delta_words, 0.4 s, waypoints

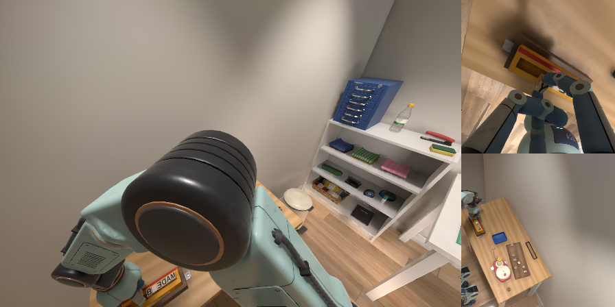R -282 601 134, 1 100 1, 82 -1 57, 28, tips 0 29 102, 16 9 148, -16 8 149. Base. Camera 706, 0 57 82, 100 0 0

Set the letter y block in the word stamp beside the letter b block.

R right 1 down 2 away 1 tipaway 0 close 15t500500500i496500499m504499499 B500500500
